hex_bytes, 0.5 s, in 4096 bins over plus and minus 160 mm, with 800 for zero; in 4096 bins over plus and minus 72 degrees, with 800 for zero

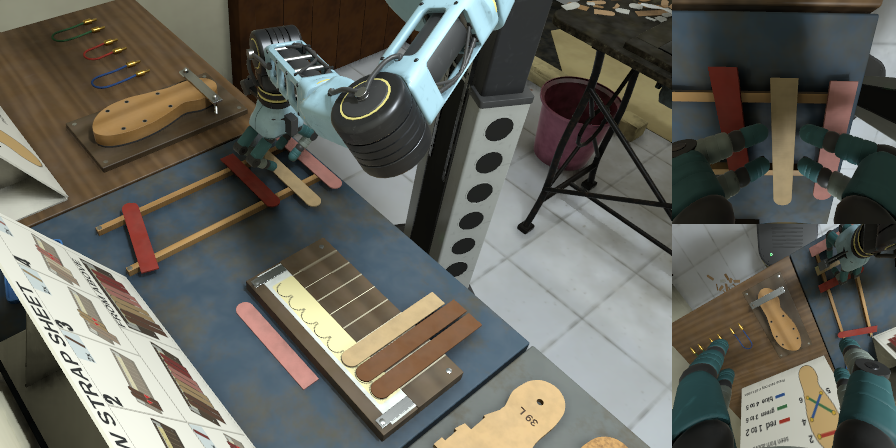R -254 441 969, 0 100 0, 24 0 -97, 112, tips 19 -66 131, 19 66 131, -19 66 131, -19 -66 131. L -55 748 852, 0 100 0, 77 0 64, 26, tips 18 21 109, 19 -21 109, -19 -21 109, -19 21 109. Base. Camera 1590, 5 72 69, 100 -6 0

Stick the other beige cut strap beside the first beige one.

8008008008008008000008008008008008008008008008008008008007D57F98C8800800800C4A800800800800800800800800800800800800800800800
